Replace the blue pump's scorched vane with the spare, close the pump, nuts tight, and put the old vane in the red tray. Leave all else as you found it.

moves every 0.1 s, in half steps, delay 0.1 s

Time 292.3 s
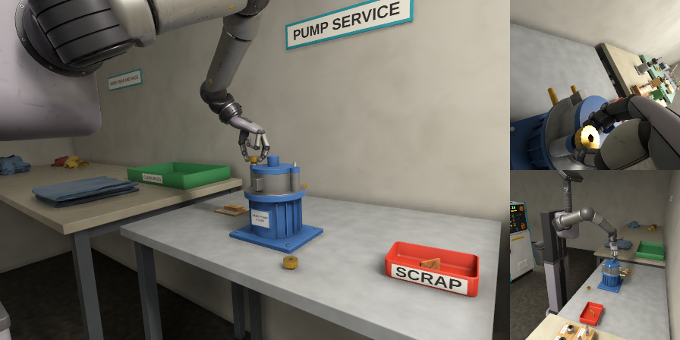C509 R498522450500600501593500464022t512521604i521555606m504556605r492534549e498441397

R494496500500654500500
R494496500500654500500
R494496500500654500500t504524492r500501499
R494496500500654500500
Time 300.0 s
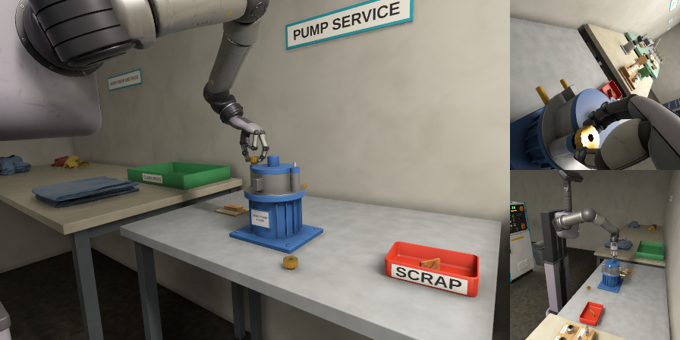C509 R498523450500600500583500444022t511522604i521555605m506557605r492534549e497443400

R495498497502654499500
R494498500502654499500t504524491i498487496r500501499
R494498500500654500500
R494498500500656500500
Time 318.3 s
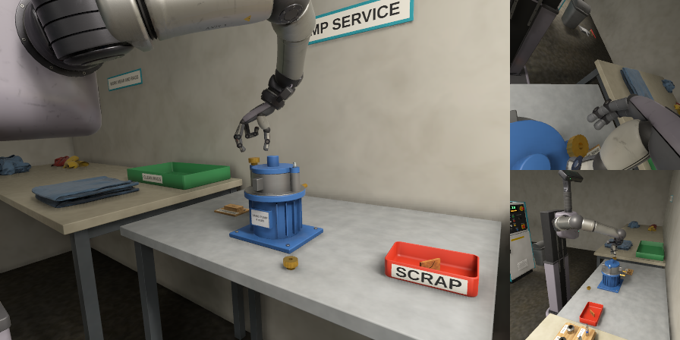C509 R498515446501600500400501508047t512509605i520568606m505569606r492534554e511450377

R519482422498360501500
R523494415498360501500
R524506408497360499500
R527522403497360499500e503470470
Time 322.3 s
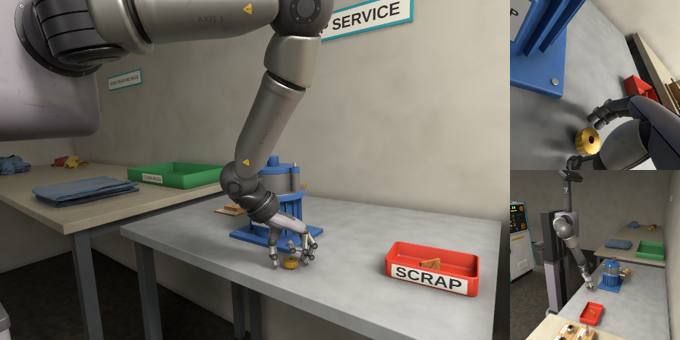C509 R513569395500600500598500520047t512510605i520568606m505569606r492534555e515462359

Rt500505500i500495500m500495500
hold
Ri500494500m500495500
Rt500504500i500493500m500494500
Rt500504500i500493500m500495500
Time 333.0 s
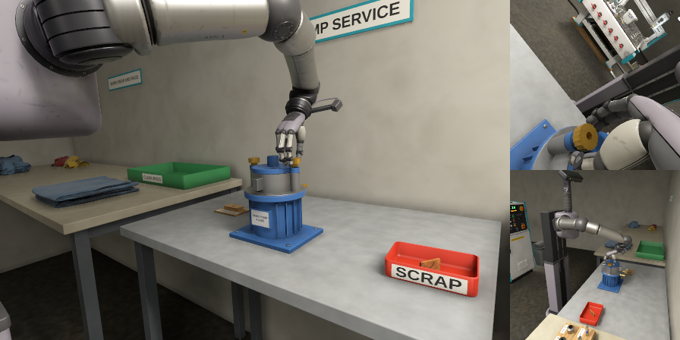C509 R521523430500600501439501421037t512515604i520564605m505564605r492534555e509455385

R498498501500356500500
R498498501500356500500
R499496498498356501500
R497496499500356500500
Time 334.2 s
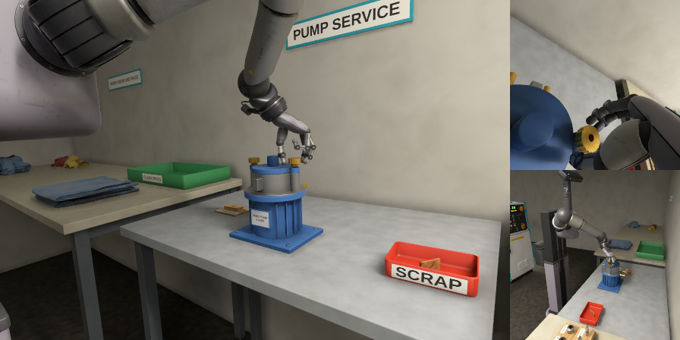C509 R522522430499600500596501527037t512515604i520564605m505564605r492534556e511440358

R496498501501396497500
R497498503501432497500
hold
hold
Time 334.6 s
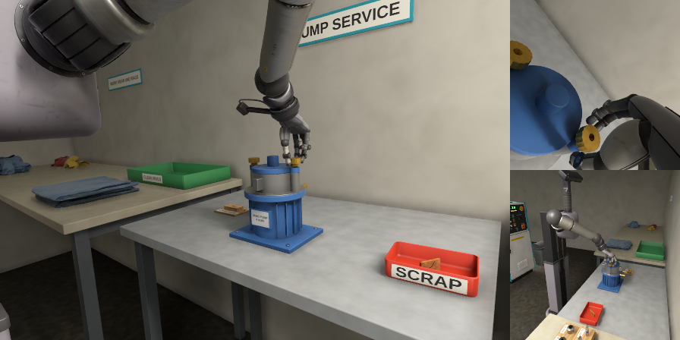C509 R521522430500600500559500581037t512515604i520564605m505564605r492534556e511442345

hold
R498498501
hold
Rt500505500i500495500m500495500
hold
R498498501500502500500i500495500m500495500
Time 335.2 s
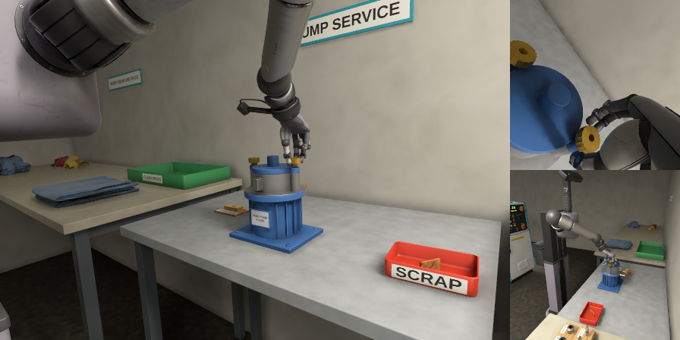C509 R521522430500600500557500582035t512516604i520563605m505563605r492534556e511442344

Rt500504500i500495500m500495500
R498498501500504500500t500504500i500495500m500495500
R498498501500504500500t500499500i500494500m500500499
R498498501500506500500t500505499i500497499m500497499
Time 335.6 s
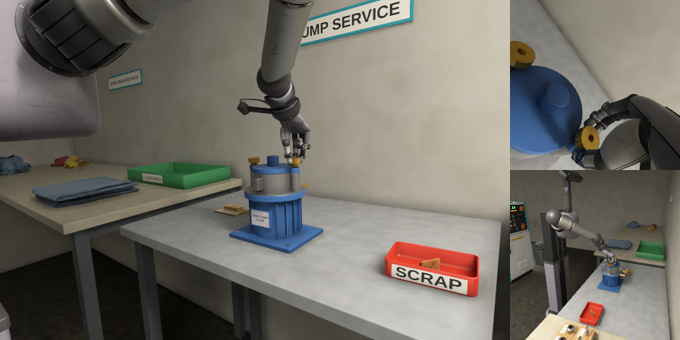C509 R521522430500600500558500581026t513520605i520557606m505558606r492534556e511442344

R500498500500508500500t501514496i499494498m500493497r500500498
R498498501500522500500t502518495i499493497m500491497
R498498501500546500500r500500497
R500498500500580500500i498492498m499491497e506496551
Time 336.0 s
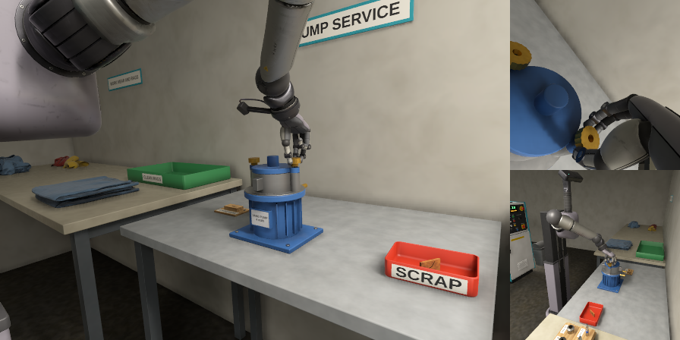C509 R521522430500600500562500578023t513521604i520555605m506557605r492534554e511442345

R500498500500614500500r500500498
R500498500499638498500r500500498
R498498501499650498500
R497498499499654498500t501519494i499491497m500491497r500500498
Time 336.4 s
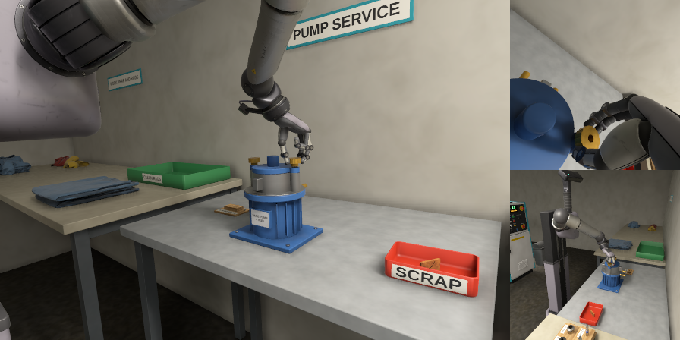C509 R522522430499600500594501533023t513521604i520555605m505556605r492534552e511441357

R497496499499654498500t501522493i499490497m500490496r500500498e487518614
R496496499499656498500t502524492i499489497m500489496r500500498
R494496500499656498500r500501498
R494496500499654498500
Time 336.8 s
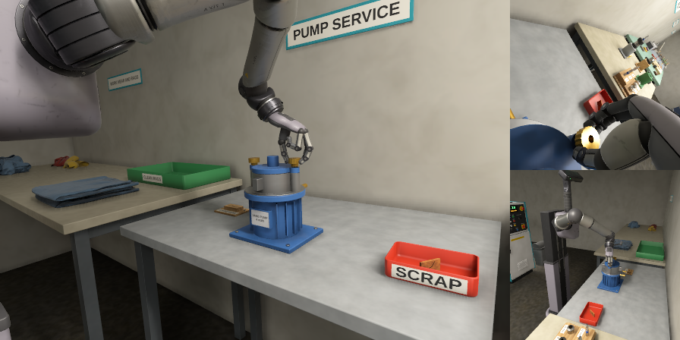C509 R522522430499600501591501458023t512521604i520555605m505556605r492534550e509442376

R494496500497654499500
R494498500498654501500
R492498501500654500500i498489496m499488495r500501499
R492496502500654500500
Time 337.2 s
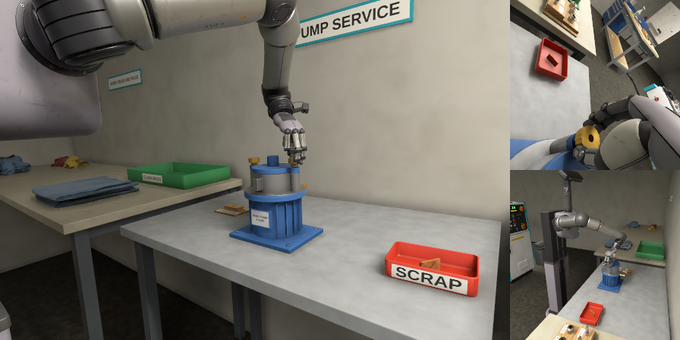C509 R522522429500600500512500401022t512522604i520555606m505557605r492535548e507449386

R492496502500654500500
R494496502500656500500
R494498502500656500500
R494496502500656500500
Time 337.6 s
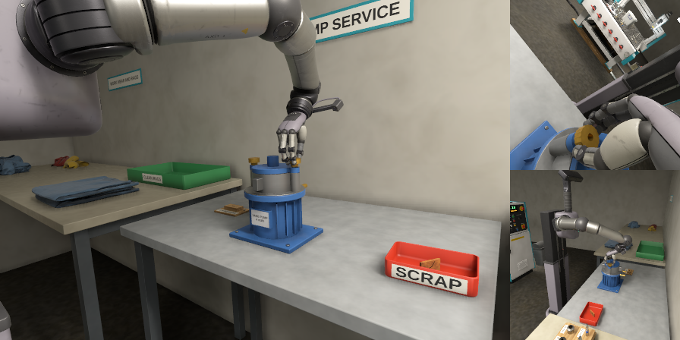C509 R522523429500600500431500428022t514522604i520556605m504556605r492536547e509455385

R494496502500656500500
R495496504500656500500
R497498503500656500500
R497498503500656500500
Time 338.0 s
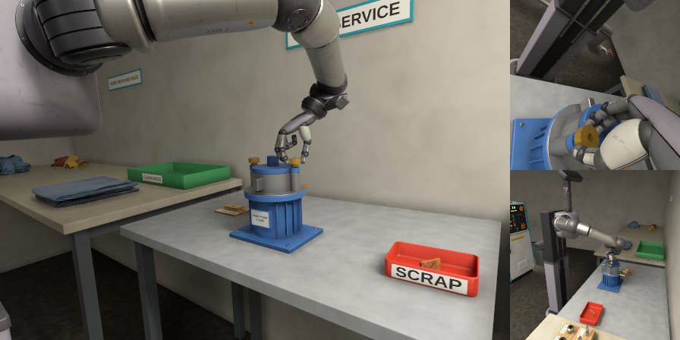C509 R522523429501600500400501508022t514521604i520555605m504556605r492536547e514454369

R497498503500656500500t500523492m501489496r500501500
R497498503503644501500
R497498503503624501500
R497496503505590503500
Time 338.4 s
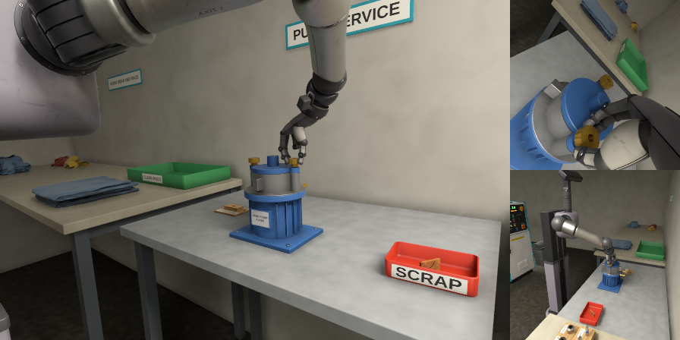C509 R522523429501600498435502576022t513521604i520555605m505556605r492536547e514450349

R497496503503552501500
hold
hold
hold
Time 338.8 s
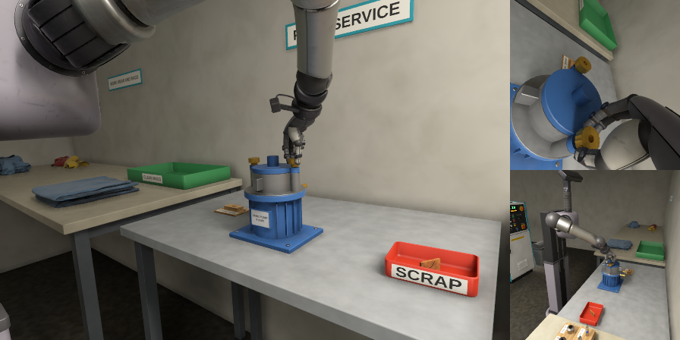C509 R521522430500600500479500598022t511521604i520554605m506557605r492537547e512446343

Rt504524492
Rt503518495i498492498m499491497
R499498503500498500500t501506499i499497499m500497499
R499498503500492500500t500499500i500501500m500501500
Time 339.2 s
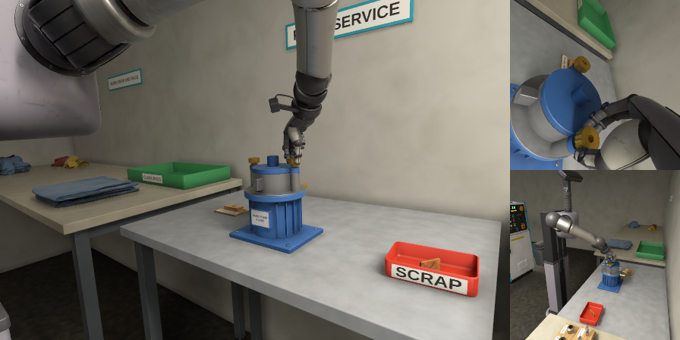C509 R521522430500600500480500598022t511521604i520555605m506557605r492537547e512446343

R499498503500474500500t500498500i500502500m500502500
R498498501500450500500t500498500i500504500m500504500
R498500501500416500500t499497500i500504500m500505500
R498500501500386500500t500496500i500506500m500505500r500498503
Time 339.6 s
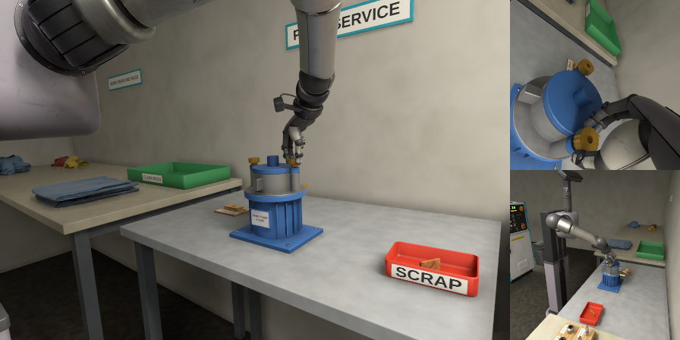C509 R521522430500600500472500596027t511518605i520556605m506558605r492537547e512448344

R496500501501366502500t501497500i500505500r500499504
R497498503503356501500t501499500r500499504
R495496504503354503500t501500500r500499505
R494496502501354502500
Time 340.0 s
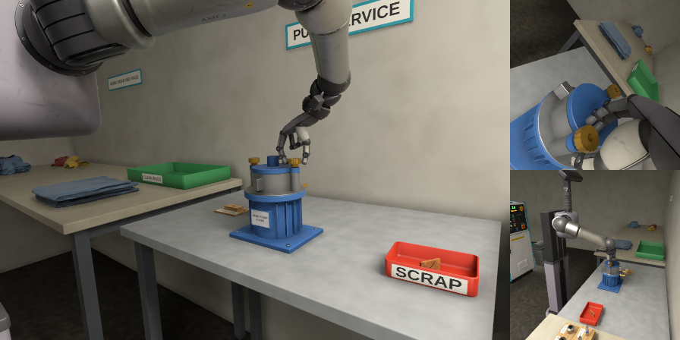C509 R522523430501600499415501552037t512514605i520563605m506564605r492535551e515453357

R496498499501354502500r500499503
R497498499500354500500
R497498499500354500500r500500501
R497496499498356501500
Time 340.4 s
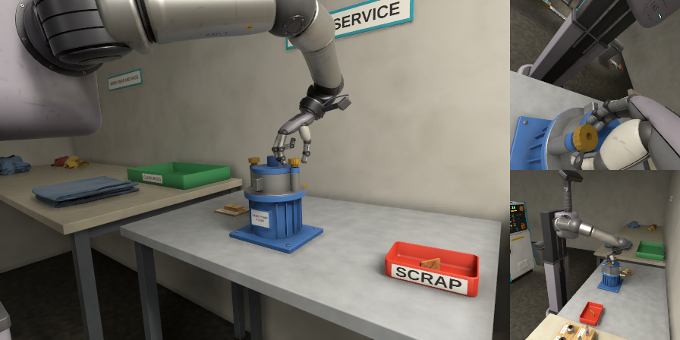C509 R522523430500600501402500481037t512514605i520563605m506564605r492534555e512456377

R497498499498356501500
R497496499498356501500
R497496499500356500500
R497498499500356500500
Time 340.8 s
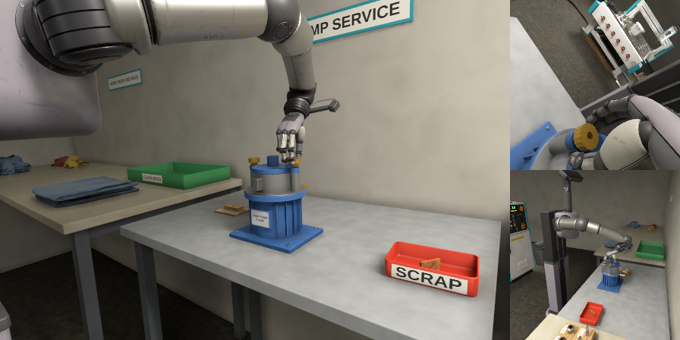C509 R521523430500600501457500410037t512514605i520563605m506564605r492534555e508454387

R497498499500354500500
R497498499500354500500
R498498501500356500500
R498498501500356500500
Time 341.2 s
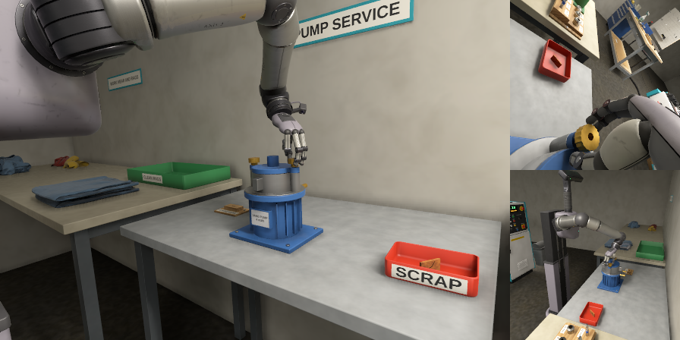C509 R522523430500600500538501408037t512514605i520563605m506564605r492534555e508447384

R498498501500356500500
R496498499500356500500e516480406
R496498499500356500500
R496500499500356500500
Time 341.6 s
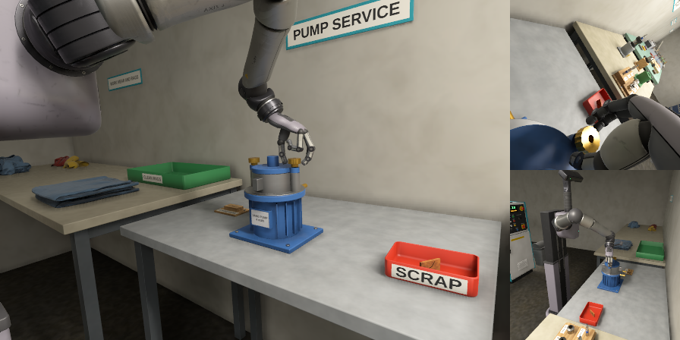C509 R522523430499600500594501466037t512514605i520563605m506564605r492534555e510441373

R496500501500356500500
R496500501500358500500
R494498502502372499500
R496496501502394499500e495518422
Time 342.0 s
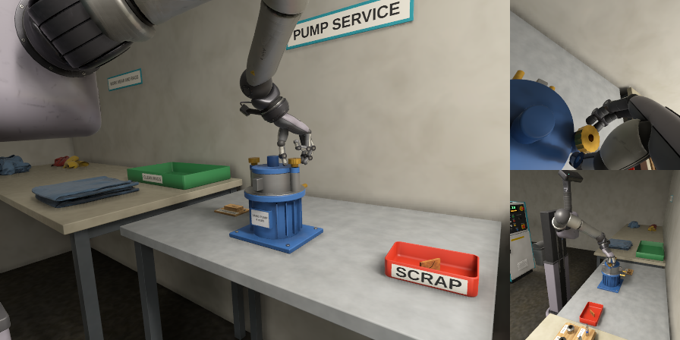C509 R522523430499600500589501546037t512514605i520563605m506564605r492534555e512442353

R496496501501432497500
R499498503501466497500
hold
hold
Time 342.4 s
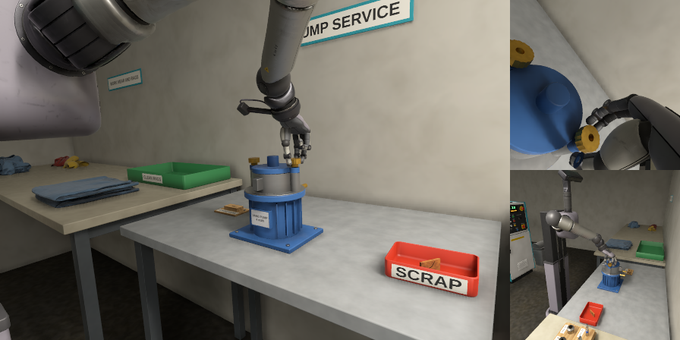C509 R521522430500600500558500581037t512514605i520563605m506564605r492534555e511444344

hold
hold
Rt501505500i500495500m500495500
R498498501500502500500
Rt500505500m500495500
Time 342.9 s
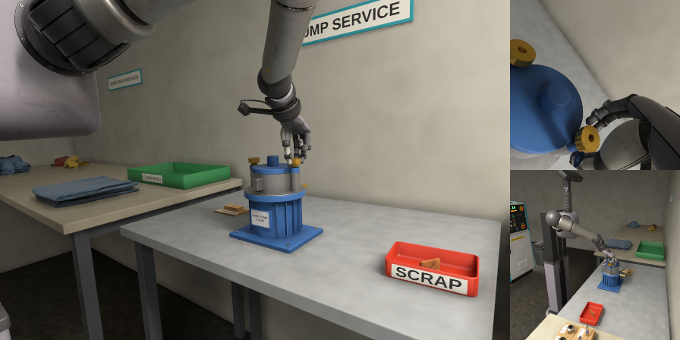C509 R522523430500600500557500582033t512517605i520561605m506561605r492534555e511444343

R498498501500504500500t500505500i500496500m500494500
Rt500499500i500496500m500495500
R498498501500504500500t500499500i500496500m500499500
R498498501500506500500t500506499i499499500m500497499
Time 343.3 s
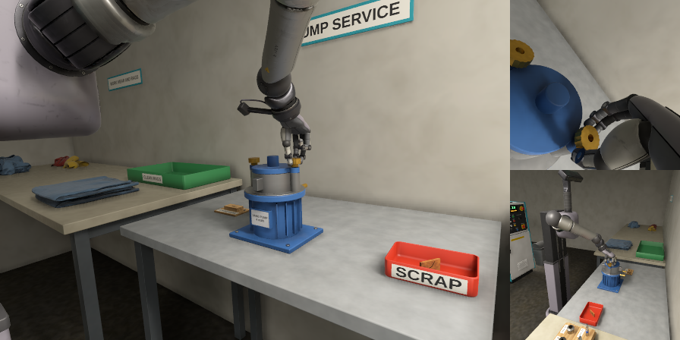C509 R522522430500600500559500581027t512518605i520557605m506557606r492534555e511444344

R496498499500512500500t501517496i499496499m499493497r500500498
R496498499500534500500t502525492i498492497m499489495
R498498501500562500500t503525492i499489497m499487495r500500497
R498498501500598500500i499488496
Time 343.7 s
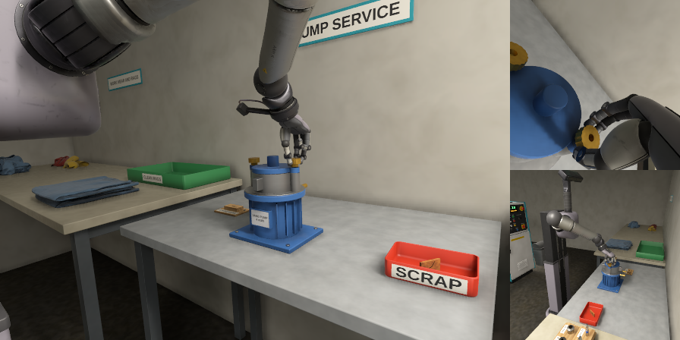C509 R521523430500600500568500574023t513521604i520556605m505557605r492534554e511444345

R500498500499626498500t502520494i499490497m500488495r500500498
R498498501499646498500t501517495i499493498m500490496r500500498
R498496501499654498500r500500498
R498496501499656498500t502520494i498492498m499489496r500500498e487512620
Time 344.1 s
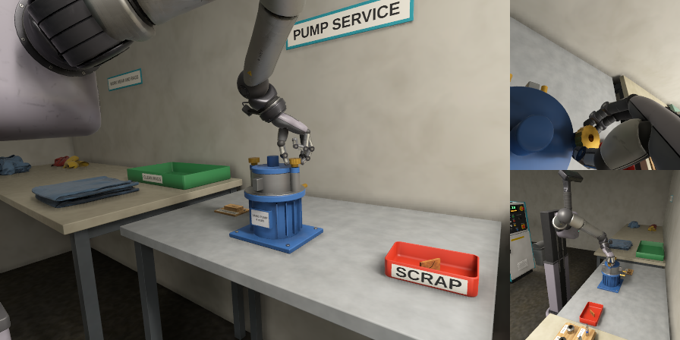C509 R522523430499600500599501512023t512521604i520556605m505556605r492534551e511441359

R496496499499654498500t502522493i498491498m499488496r500500498
R496496499499654498500t503525492i498490497m499487495r500500498
R496496499499654498500r500501498
R494496500499654498500
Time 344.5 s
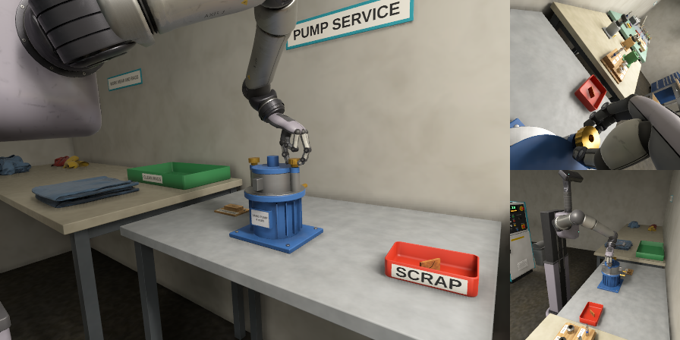C509 R522523430499600501579501438023t512521604i520556605m505556606r492534549e509444378

R494496500500654500500
R494496500500656500500
R494496502500656500500t502523492i499489497r499501499
R494496502498654501500
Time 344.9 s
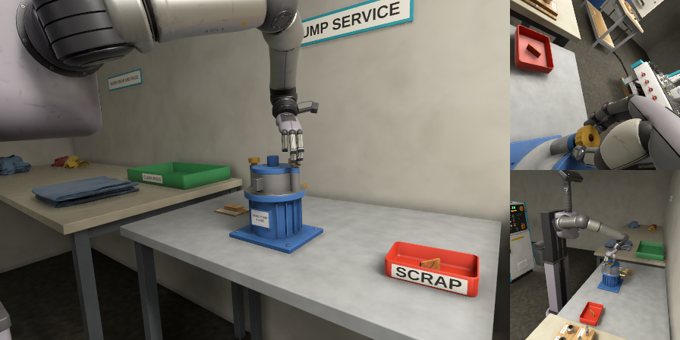C509 R522523429500600501490501401023t513522605i520556605m504557606r492535547e508450386

R494498502500654500500
R494498502500654500500
R494496502500656500500
R494496502500656500500
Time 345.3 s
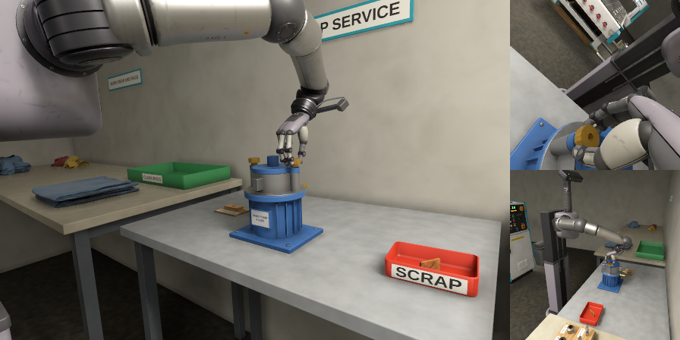C509 R522523429500600500423501436023t514521605i521556605m505556606r491536547e510456383

R495498504500656500500t500520494i498490497m500489496
R495498504501656502500t500523492i498489496m500488495
R497498503501656502500t499517495i498492498m500491497
R497498503501656502500t499520494m500490496
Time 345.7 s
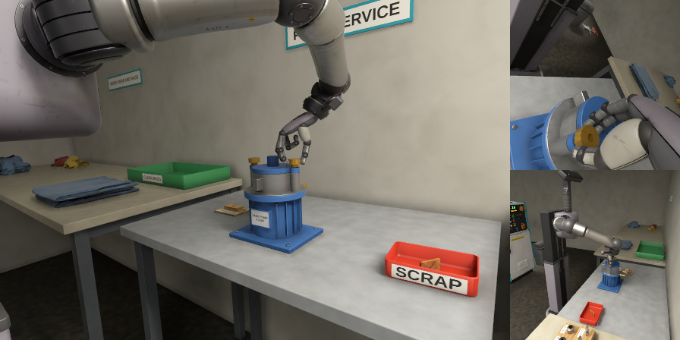C509 R522523429501600500405501531023t513521605i520555605m505556605r491536547e514455366

R497498503500652500500t500522492i498491497m500489495
R497498503503634501500t501524492i499489497m500487495
R497498503503608501500e484472438
R497496503503570503500
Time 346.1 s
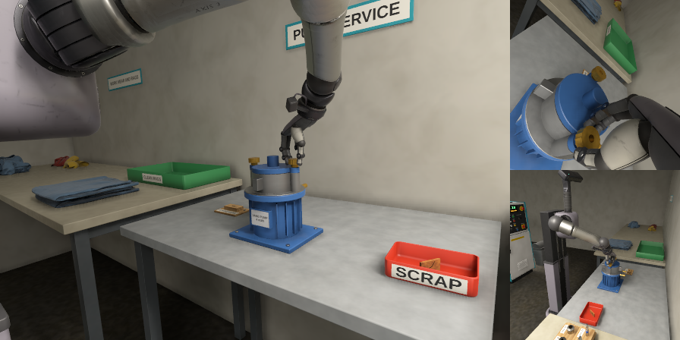C509 R521523429501600499458501591023t511521604i520555605m506557605r491536547e513451347

Rt503524492
R499498503t503518495i498494498m499490496
Rt504517495
Rt505520494i498493498m499489496
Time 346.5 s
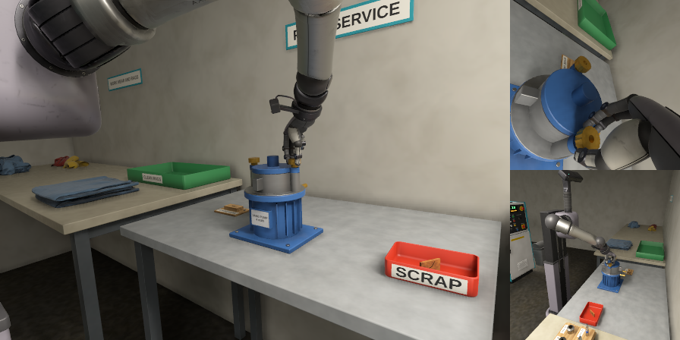C509 R521523430499600500479499598023t510521604i520555605m506557606r491536547e512448342

Rt504522493i499491497m499488495
Rt501512497i499495499m500494498
R498498501499498498500t499500500i500499500m501500500
R498498501499484498500t499498500i500502500m500502500
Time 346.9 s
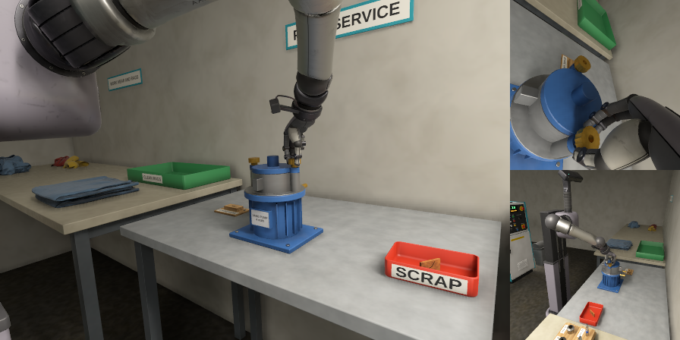C509 R521523430499600500479499598024t511520604i520555605m506557606r491536547e512448342

R498498501500464500500t499498500i500503500m500503500
R498498501500432500500t499497500i500504500m500504500
R498498501500400500500t500495500i500506500m500506500r500499502
R497498503500374500500t501496500r501498505
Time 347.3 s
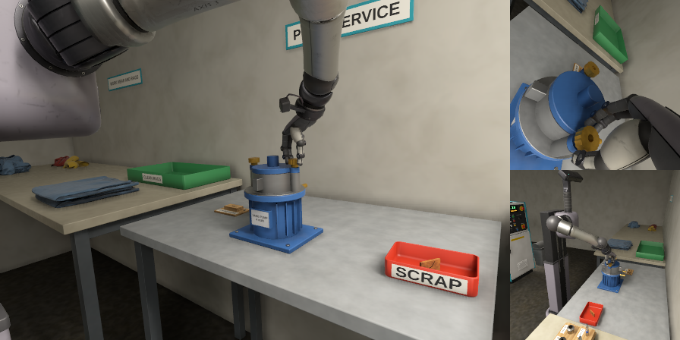C509 R522523429500600500457501590031t511517605i520559605m506560606r491536547e513451344

R495498504503360501500t502499500r501498505
R495498504503354503500r500499505
R494498502503354503500i500501500r500500504
R496498501501354502500m500499500r500500503
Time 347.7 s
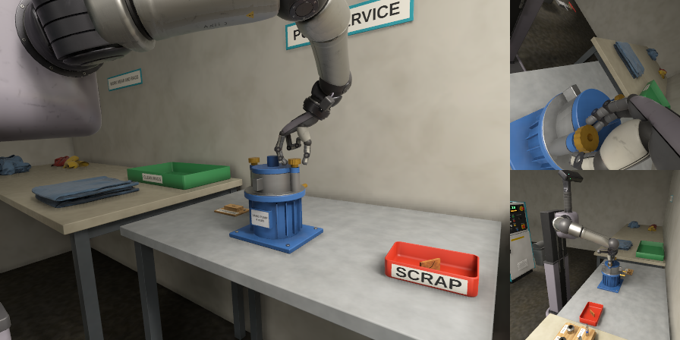C509 R522523430501600500410501543037t512514605i520563605m506564606r492534552e515455360

R496496499500354500500r500500502
R497496499500354500500
R497496499500356500500
R497498499498356501500
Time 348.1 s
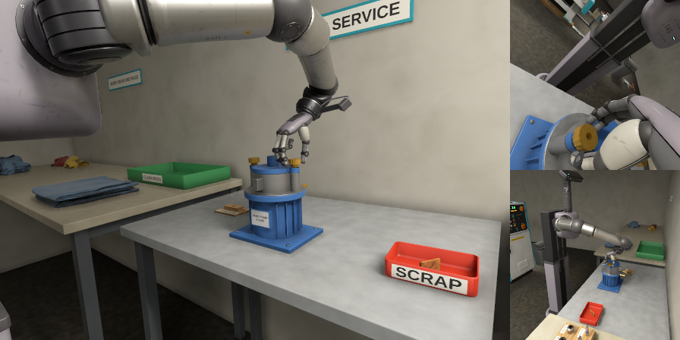C509 R521523430500600501412500452036t512515605i520564605m506563606r492534555e512457379

R497498499497356499500
R497498499499354498500
R497498499500354500500
R497498499500356500500
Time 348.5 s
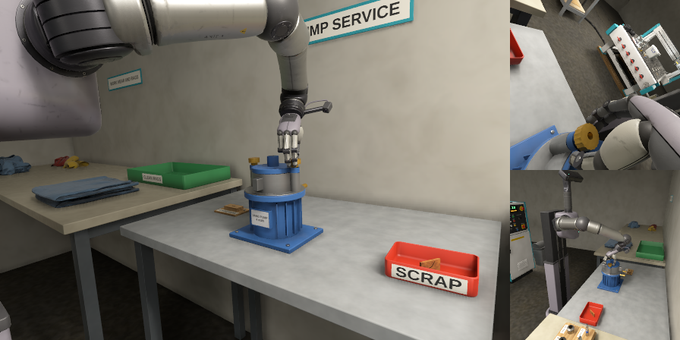C509 R521523430500600501476501403036t512515605i520564605m506563606r492534555e508454387

R500498500500356500500
R500498500500356500500
R498498501500356500500
R497498499500356500500
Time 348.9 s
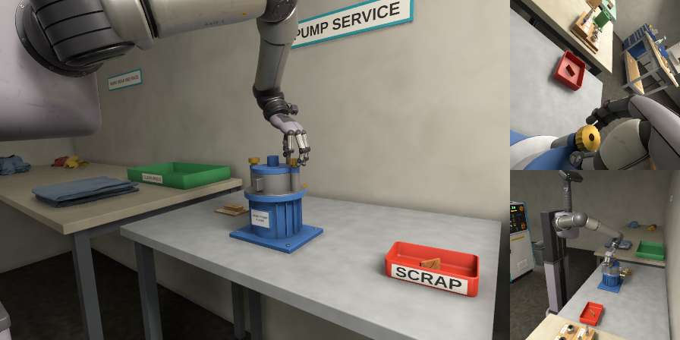C509 R522523430500600501556501417036t512515605i520564605m506563606r492534555e508447383

R496498499500356500500
R496498499500356500500
R496498501500356500500
R496498501500354500500e512510376
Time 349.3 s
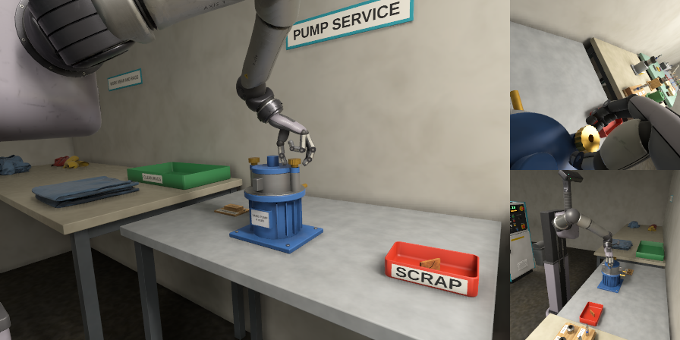C509 R522523430499600501599501485036t512515605i520564605m506563606r492534555e510442370

R494498502499354498500
R494498500501364497500
R496498501501382497500
R496498501502414499500
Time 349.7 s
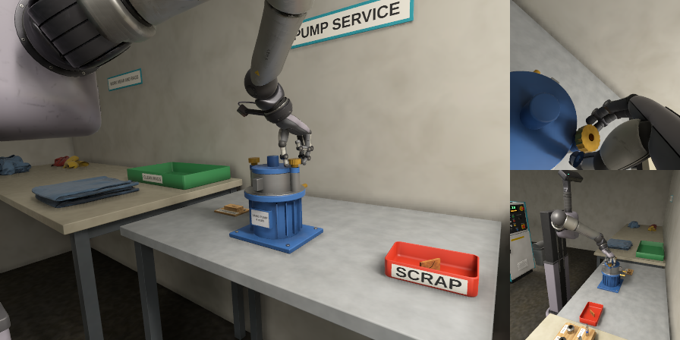C509 R521523429499600500579501562036t512515605i520564605m506563606r492534555e512443351

R499498503502450499500
hold
hold
hold
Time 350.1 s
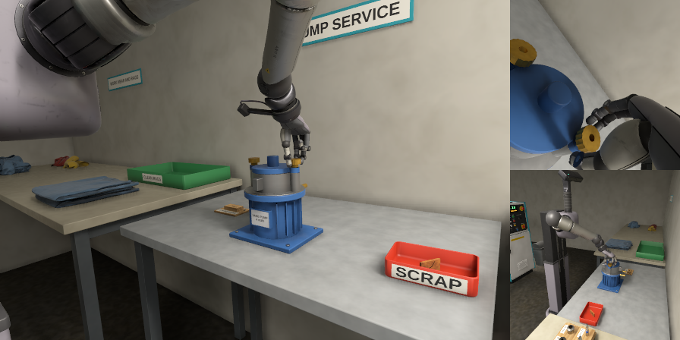C509 R521523430500600500557500582036t512515605i520564605m506563606r492534555e511444344

hold
R498498501500502500500t500505500i500496500m500495500
Rt500506500i500495500m500494500
R498498501500504500500i500495500m500494500
Rt500505500i500495500m500494500
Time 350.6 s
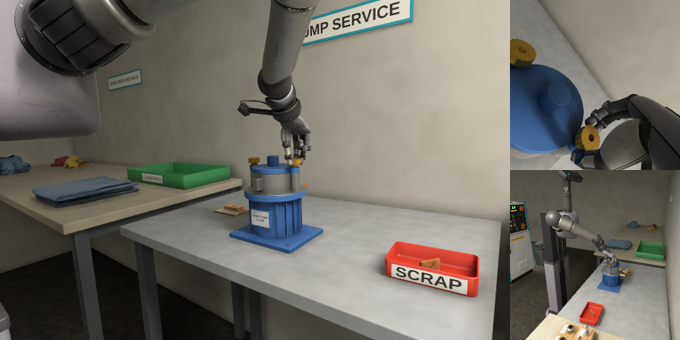C509 R521523430500600501558500582028t512519605i520560605m506559606r492534555e511444343

R498498501500504500500t500500499i500495500m500499500
Ri500495500
R498498501500506500500t501510498i499496499m499494498
R498498501500512500500t502519495i499493498m499490496r500500498
